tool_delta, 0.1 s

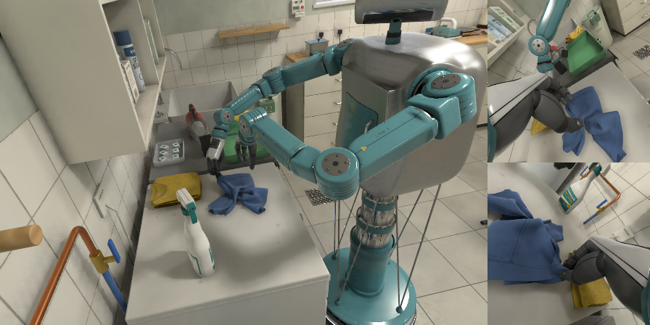R -176 646 964, -12 99 -3, -39 -8 -92, 0, tips 15 40 124, 21 51 126, 6 49 124. L -41 538 854, -1 100 1, 44 2 -90, 44, tips 15 -18 125, 21 -76 126, 4 -77 125. Base. Camera 1555, -6 53 84, 99 10 0

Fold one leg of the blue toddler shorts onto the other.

R497501504499497495500t504532484i497476488m499491495 L528482506499500506499t500501500i500499500m500500500
